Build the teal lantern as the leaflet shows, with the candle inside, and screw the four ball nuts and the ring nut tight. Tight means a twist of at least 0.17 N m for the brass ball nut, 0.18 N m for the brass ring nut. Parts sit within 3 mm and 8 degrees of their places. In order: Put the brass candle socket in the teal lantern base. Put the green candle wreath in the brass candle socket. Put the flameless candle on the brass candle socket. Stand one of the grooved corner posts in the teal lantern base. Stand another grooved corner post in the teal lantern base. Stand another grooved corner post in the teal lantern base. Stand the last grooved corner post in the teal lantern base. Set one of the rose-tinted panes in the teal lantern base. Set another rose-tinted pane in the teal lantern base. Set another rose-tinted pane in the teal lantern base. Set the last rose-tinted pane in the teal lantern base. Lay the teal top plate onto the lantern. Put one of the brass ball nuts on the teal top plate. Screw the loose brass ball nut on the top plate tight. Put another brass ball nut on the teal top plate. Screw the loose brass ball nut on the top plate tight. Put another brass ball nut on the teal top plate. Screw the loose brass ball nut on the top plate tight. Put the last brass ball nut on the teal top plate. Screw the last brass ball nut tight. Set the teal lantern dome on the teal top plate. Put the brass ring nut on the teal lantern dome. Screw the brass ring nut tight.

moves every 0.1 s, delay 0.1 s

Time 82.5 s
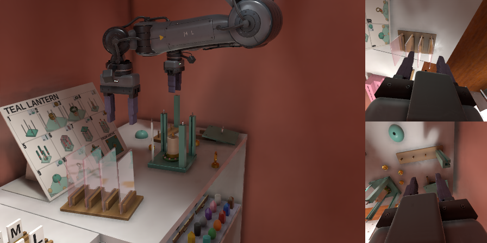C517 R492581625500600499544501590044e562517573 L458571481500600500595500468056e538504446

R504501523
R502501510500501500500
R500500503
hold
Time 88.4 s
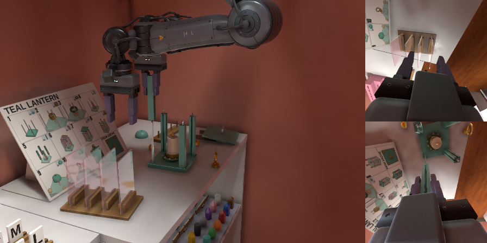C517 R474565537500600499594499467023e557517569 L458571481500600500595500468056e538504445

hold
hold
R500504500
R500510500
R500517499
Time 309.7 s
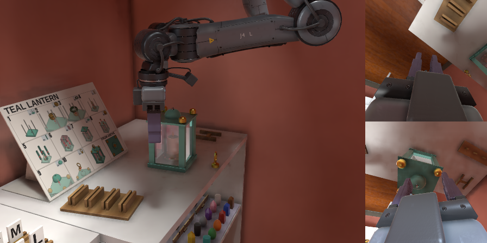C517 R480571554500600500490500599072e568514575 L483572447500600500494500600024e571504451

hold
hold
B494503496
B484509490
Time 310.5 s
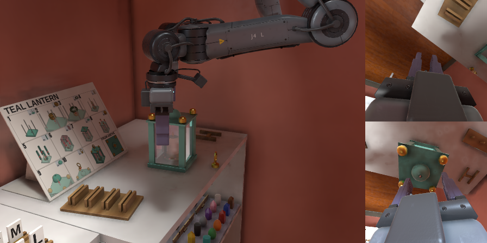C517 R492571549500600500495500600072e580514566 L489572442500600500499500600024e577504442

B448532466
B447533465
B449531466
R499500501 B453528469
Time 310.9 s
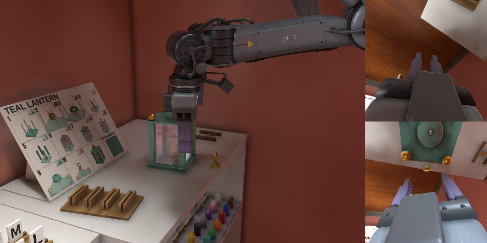C517 R513571539500600500504500600072e606514544 L501572432500600500508500600024e590504421

B458525473
B466520478
B476514484
B487508490
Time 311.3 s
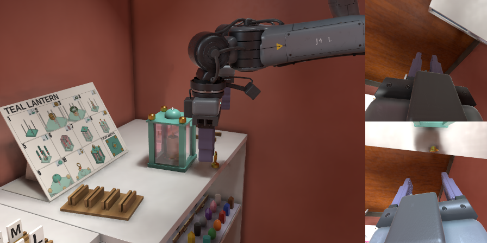C517 R536571524500600500514500599072e625514525 L513572420500600500518500598024e599504403

hold
hold
hold
hold
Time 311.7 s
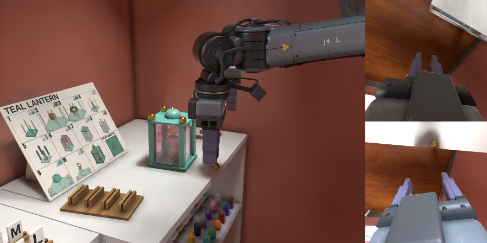C517 R538571522500600500516500599072e628514521 L514572418500600500520500598024e600504400

hold
hold
R499505502500493500464
R497511505500485500500
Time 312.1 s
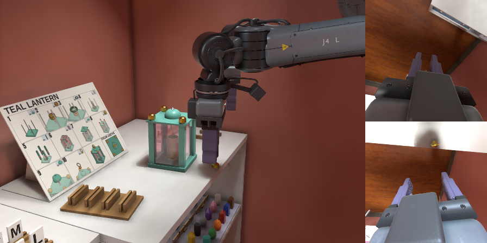C517 R538571522500600500516500599072e628514521 L514572418500600500520500598024e600504400

R493520510500474500500
R491528513500464500500
R491532514500459500500
R491533515500458500500
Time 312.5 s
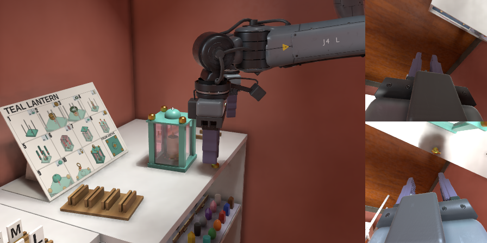C517 R536580526500600500477500597051e624516523 L514572418500600500520500598024e600504400

R490534515500457500500
R490533514500457501500
R490532514499459501500
R491530513499462500500
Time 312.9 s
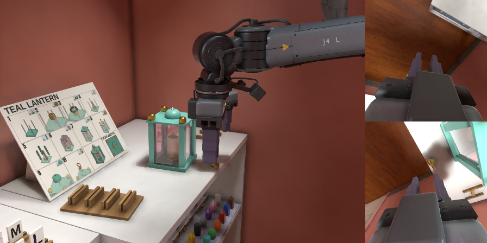C517 R531595533500600501421499562036e615516536 L514572418500600500520500598024e600504400

R494524510500474500500
R498517505500488500500
R500510501500496500500
hold
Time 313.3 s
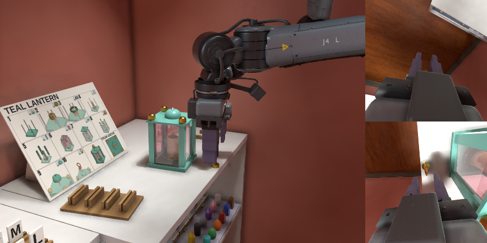C517 R529606537500600500404500527036e606514548 L514572418500600500520500598024e600504400

hold
hold
R501508499
R501517499500499500500
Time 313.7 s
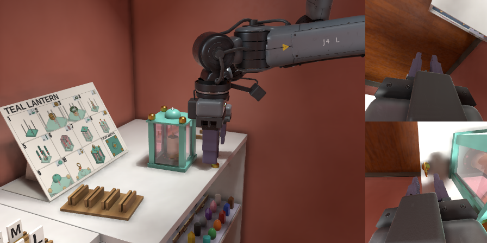C517 R529608537500600500403500525036e606514549 L514572418500600500520500598024e600504400

R500526499
R499532499
R500527499
R500516500500499501464
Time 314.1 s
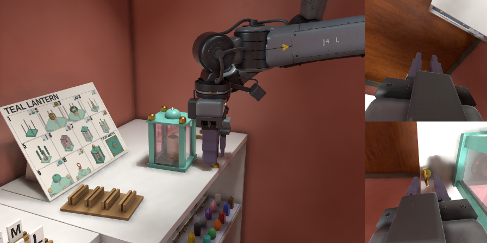C517 R529620536500600500403500524036e600514549 L514572418500600500520500598024e600504400

R500508501
R500503500500500500500
hold
hold
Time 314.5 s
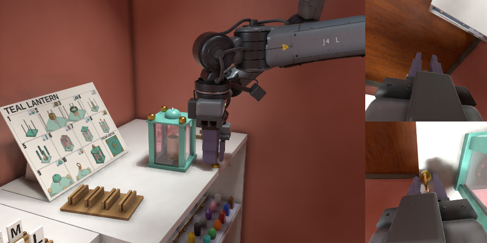C517 R529623537500600500403500523025e598514549 L514572418500600500520500598024e600504400

hold
hold
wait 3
R501492500
R500482500
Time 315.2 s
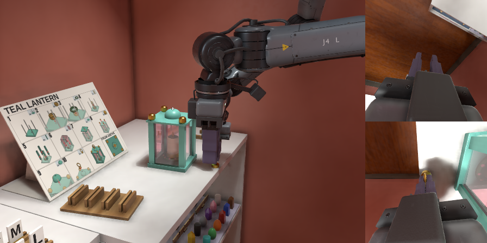C517 R529623537500600500403500523006e598514549 L514572418500600500520500598024e600504400

R499466501
R498452500499498500500
R495447502500488500500
R490447504500477499500
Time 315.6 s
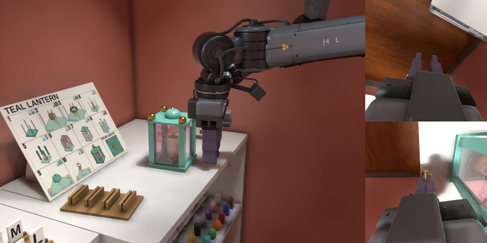C517 R529608536499600499402499522006e605514550 L514572418500600500520500598024e600504400

R484452505500467499500
R482460505500462500500e473503486
R484470505500467500500e475504477
R486478502500475500500e481506459
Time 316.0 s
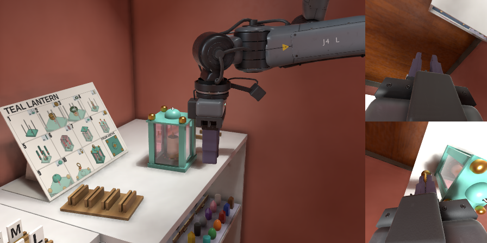C517 R523587538499600500403499476006e600515547 L514572418500600500520500598024e600504400

R489481501501478499500e484506445
R491482501501478499500e483502447
R485479503500471499500e476497457
R476476506500462500500e470493469
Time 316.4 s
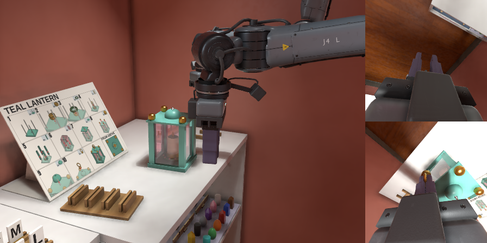C517 R518579539500600500415499447006e592517526 L514572418500600500520500598024e600504400

R469478506500457500500e470493490
R465484508501457500500e472493508
R462489509500459500500e474493521
R462493509500461500500e476491527
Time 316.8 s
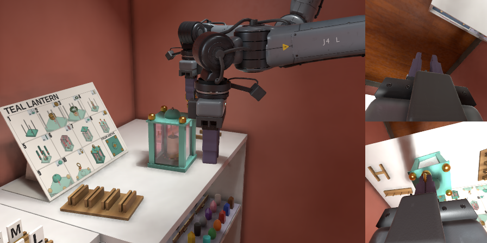C517 R505569543500600500466500406006e579513520 L514572418500600500520500598024e600504400

R471496508500470501500e482492523
R482498505500481501500
R491499501500490501500
hold
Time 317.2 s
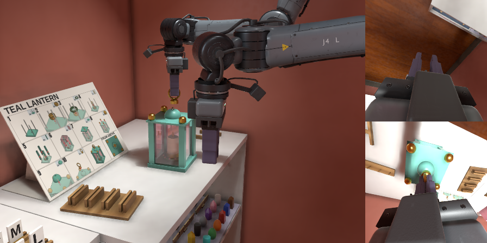C517 R493567546501600500508500400006e570510530 L514572418500600500520500598024e600504400

hold
hold
R501503500
R501507500499500500500
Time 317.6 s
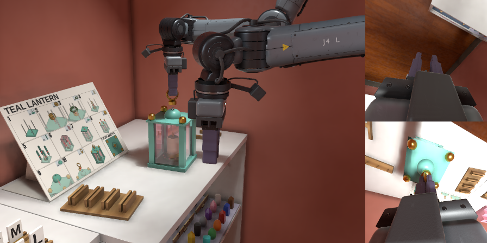C517 R491567546500600500514500401005e570510531 L514572418500600500520500598024e600504400

R501509500
R500507500500499500500
R500504500
hold
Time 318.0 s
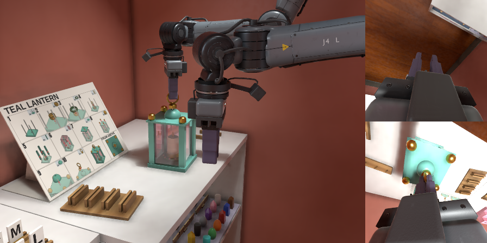C517 R492571546500600500515500401005e571510534 L514572418500600500520500598024e600504400

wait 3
R501501499
R501502499
hold
hold
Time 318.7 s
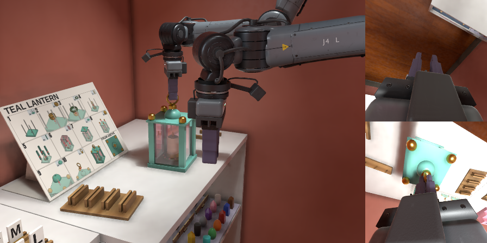C517 R491571546500600500515500401005e571510535 L514572418500600500520500598024e600504400

R500502499500525500500
R500502499500549500500
R500502499500557500500
R500502499499558500500
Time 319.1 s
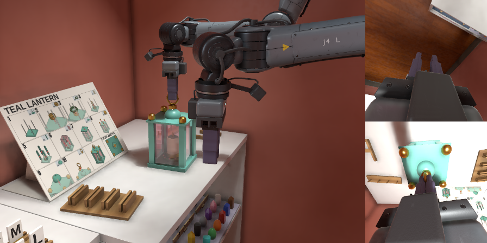C517 R491571546500600500468500405005e573511533 L514572418500600500520500598024e600504400

R499502499499558500500
R499502500500557500500
R499502500500557500500
R499502500500558500500
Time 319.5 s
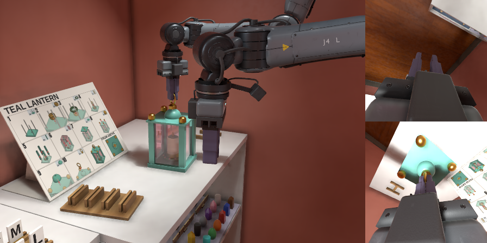C517 R491571546500600500407500464005e577513530 L514572418500600500520500598024e600504400

R499502501500558500500
R499502501500558500500
R499502501500558500500
R500502502500558500500
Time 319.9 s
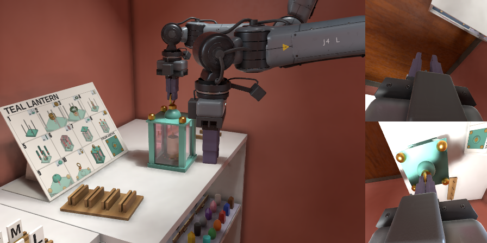C517 R491571546500600500408500539005e580514529 L514572418500600500520500598024e600504400

R500501502500558500500
R500501502500558500500
R501501502500557500500
R501501502500557500500
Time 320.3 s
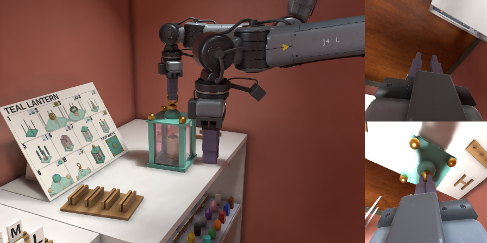C517 R491571546500600501483499598005e580514529 L514572418500600500520500598024e600504400

R501501502500558500500
R501501501500557500500e490496499
R502501501500557500500
R502501501500557500500
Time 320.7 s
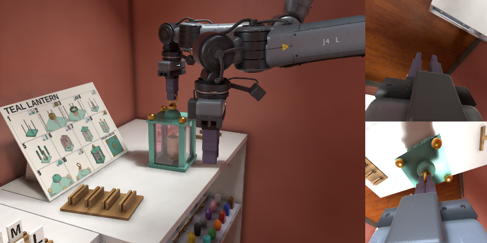C517 R491571546500600501565500576005e577513529 L514572418500600500520500598024e600504400

R502501500500557500500
R502501500500556500500
R502501499500556500500
R502501499499556499500e489496497
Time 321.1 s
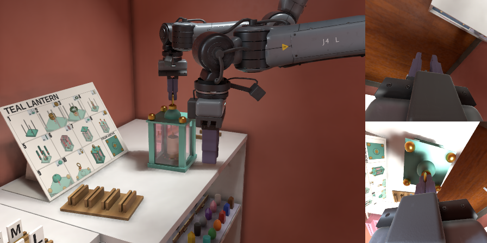C517 R491571546500600501600500498005e572511528 L514572418500600500520500598024e600504400

R502500499499557499500e495498499
R501500498500557500500e500500500
R501500498500556500500e501500499
R501500498500553500540e501500500
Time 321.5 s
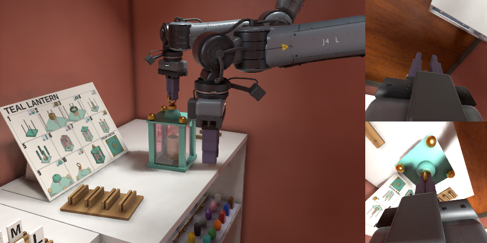C517 R491571546500600500562500421005e569509527 L514572418500600500520500598024e600504400

R501500498499539500540e501500500
R500500498499522500540e501501501
R500500499500509500540
R499500500500502500532
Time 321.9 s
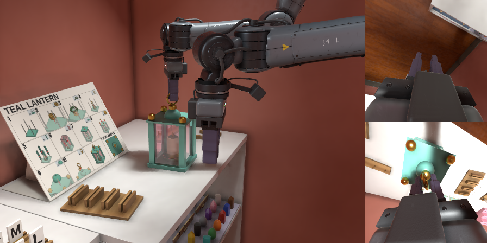C517 R492571546500600499517499401024e569510527 L514572418500600500520500598024e600504400

R500500500
hold
hold
hold
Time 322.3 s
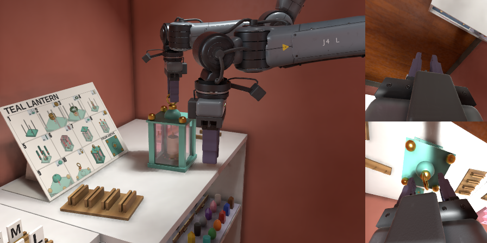C517 R492571546500600499515499401056e569510527 L514572418500600500520500598024e600504400

hold
R500500501500476500500
R499500501500451500500
R500500500500444500500
R500499499500443501500
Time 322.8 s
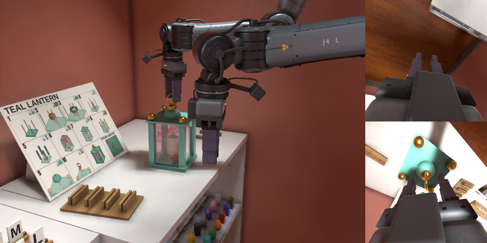C517 R492571546500600500540500408056e572511528 L514572418500600500520500598024e600504400

R500500501500443501500
R500500501500444500500
R500499500500444500500
R500500500499444500500
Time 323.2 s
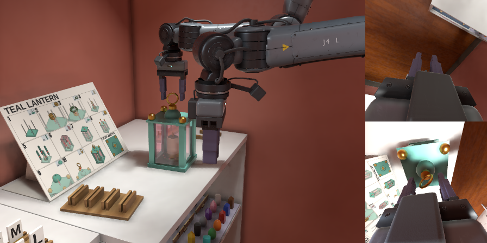C517 R491571546501600501599499484056e577513529 L514572418500600500520500598024e600504400

R500500501499444500500
R499500500500444501500
R500500500500444501500
R500500500500443500500
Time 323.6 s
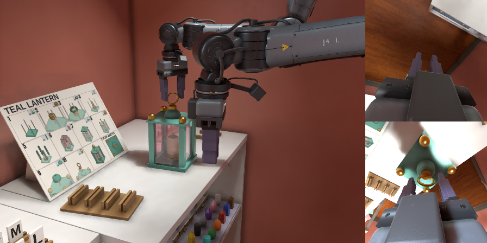C517 R491571546500600501576499565056e580514529 L514572418500600500520500598024e600504400

R500500500500443500500
R500500500499444500500
R500500500499444500500
R499500500500444500500
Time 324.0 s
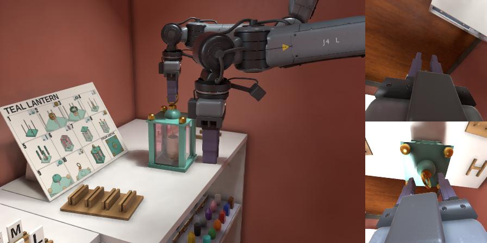C517 R491571546500600500498500600056e580514529 L514572418500600500520500598024e600504400

R499500500500444500500
R500500500500444500500
R501500500500443500500
R500500500500443500500
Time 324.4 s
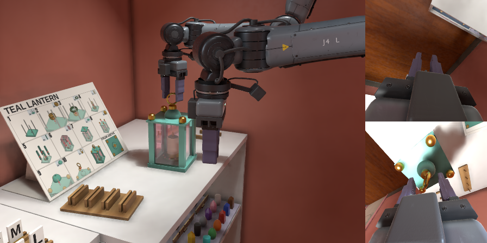C517 R491571546500600500429500571056e578513530 L514572418500600500520500598024e600504400

R499500500500444500500
R500500500500444500500
R500500500500444500500e485492511
R500500500500444499500e487493509
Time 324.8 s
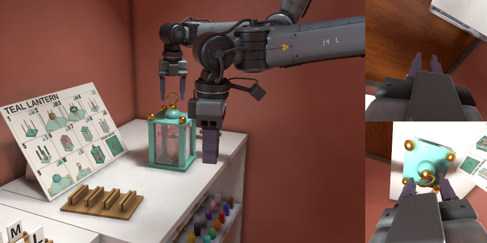C517 R491571546499600500402499479056e574511533 L514572418500600500520500598024e600504400

R500499501499444499500e494496503
R501500500499444500500e498499500
R500500500500443500500e500500500
R500500500500446500500e500500499
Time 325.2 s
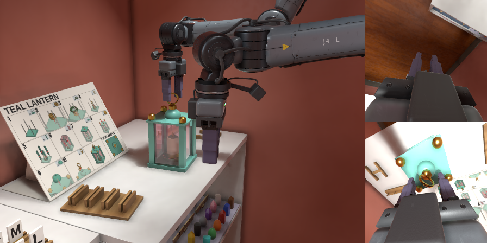C517 R491571546500600499454499411056e570509535 L514572418500600500520500598024e600504400

R500500499500461500500e500500499
R500500500500478500500
R500500500500490500500
hold
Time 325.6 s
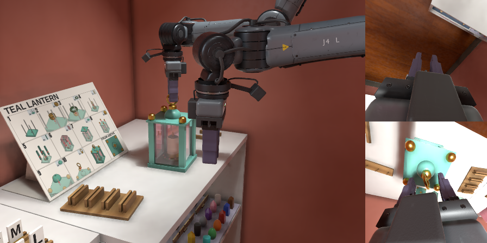C517 R491571546500600500510500400056e570509535 L514572418500600500520500598024e600504400

hold
R500500500500501500460
R500500500500501500460
R500500500500500500460
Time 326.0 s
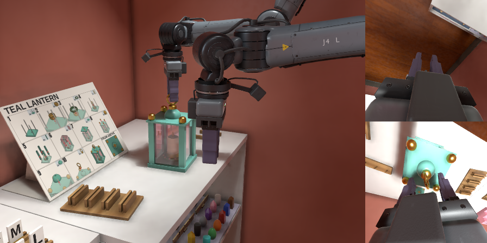C517 R491571546500600500515500401056e570509536 L514572418500600500520500598024e600504400

hold
hold
R500500500500500500460
R500500500500500500470
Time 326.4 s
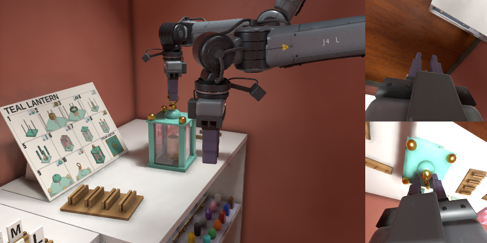C517 R491571546500600500515500401023e570509536 L514572418500600500520500598024e600504400

hold
hold
hold
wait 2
R500501500500524500500e509505493
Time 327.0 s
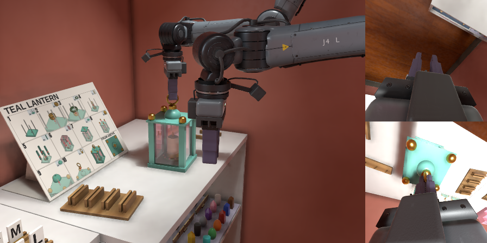C517 R491571546500600500515500401005e570509536 L514572418500600500520500598024e600504400

R500501500500549500500
R500501500500557500500
R500501500500557500500
R500502500500558500500
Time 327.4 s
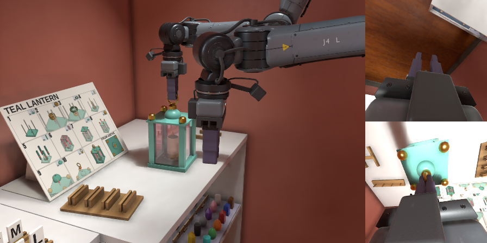C517 R491571546500600500458500409005e574511532 L514572418500600500520500598024e600504400

R500502501500558500500
R500502501500558500500
R500502501500558500500
R501502501500557500500
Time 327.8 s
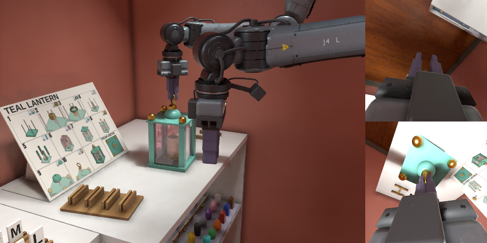C517 R491571546500600500407500464005e578513530 L514572418500600500520500598024e600504400

R501502501500558500500
R501502501500558500500
R501502501500558500500
R501502500500558500500
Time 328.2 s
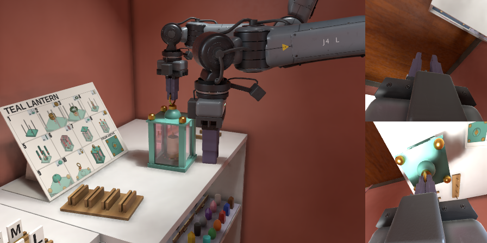C517 R491571546500600500419499559005e580514529 L514572418500600500520500598024e600504400

R501502500500557500500
R501502500499557500500
R501502500499558500500
R501502500500558500500
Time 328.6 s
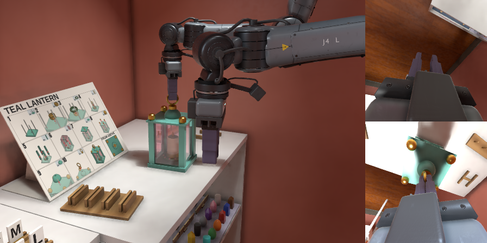C517 R491571546500600500494500600005e580514529 L514572418500600500520500598024e600504400

R501502500500558500500
R501502500500557500500
R501502500500557500500e486495498
R501502500500558500500
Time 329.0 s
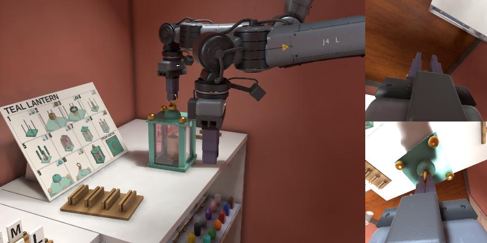C517 R491571546500600500565500576005e577513529 L514572418500600500520500598024e600504400

R501502499500558500500
R501502499500557499500
R501502499499557499500e488494494
R500502499499558500500e495498495
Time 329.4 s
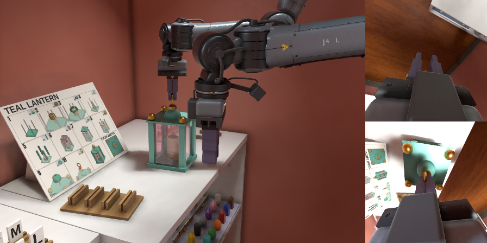C517 R491571546500600501599500488005e570510528 L514572418500600500520500598024e600504400

R500502499500558500500e498500497
R500502499500557500500e500500498
R500502499500555500540e500500497
R500502499500540500540e500500498
